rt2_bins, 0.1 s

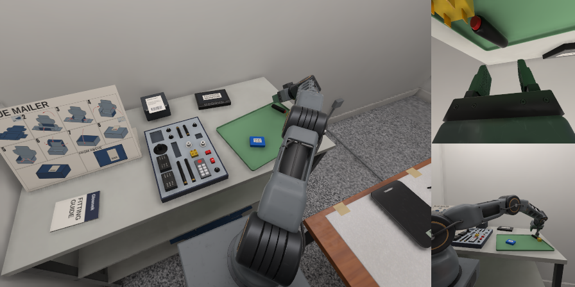R 627 -445 83, 68 5 -73, -6 100 1, 52. Base. Head -21 50. Camera 11 138 672, 60 -23 -77, -36 -93 0

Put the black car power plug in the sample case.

0 128 127 126 128 128 128 113 128 128 128 128 128
